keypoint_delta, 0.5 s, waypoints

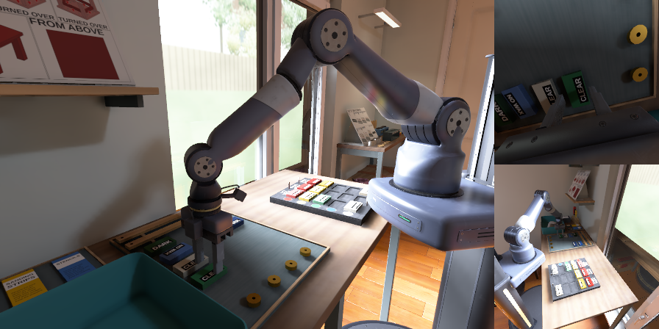R -89 346 511, 0 100 1, 78 1 -63, 48. Base. Camera 395, 0 24 97, 100 1 0

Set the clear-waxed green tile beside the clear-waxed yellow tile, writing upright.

R502521501 B500500500
